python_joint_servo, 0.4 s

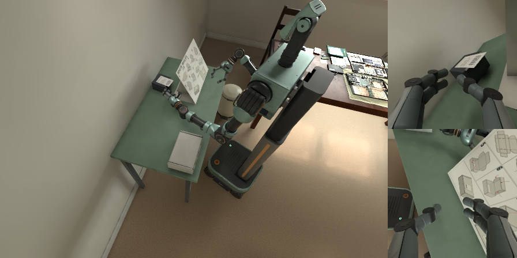R joints 2 9 121 47 -97 11, 455 -121 944, 27 62 -74, 94 1 34, 41, tips 0 -30 146, 12 28 147, -12 29 147. L joints 5 3 81 100 -18 -48, 663 190 913, 95 -30 -3, -25 -72 -64, 16, tips 0 17 145, 12 -16 147, -12 -16 146. Torso joints 740. Base. Camera -51 834 1906, 31 -44 -84, -77 -63 5
right.servo_j([0.030, 0.154, 2.117, 0.821, -1.696, 0.192])
right.gripper.move(0.041)
right.move_thumb(0.000, -0.030, 0.146)
right.move_index(0.012, 0.028, 0.147)
right.move_middle(-0.012, 0.029, 0.147)
left.servo_j([0.080, 0.059, 1.421, 1.752, -0.321, -0.838])
left.gripper.move(0.016)
left.move_thumb(0.000, 0.017, 0.145)
left.move_index(0.012, -0.016, 0.147)
left.move_middle(-0.012, -0.016, 0.146)
torso.move(0.740)
base.move(0.000, 0.000, 0.000)

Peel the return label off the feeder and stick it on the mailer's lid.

right.servo_j([0.030, 0.154, 2.116, 0.822, -1.695, 0.191])
right.gripper.move(0.024)
right.move_thumb(0.000, -0.020, 0.146)
right.move_index(0.012, 0.018, 0.147)
right.move_middle(-0.012, 0.021, 0.147)
left.servo_j([0.145, 0.023, 1.154, 2.388, -0.469, -1.527])
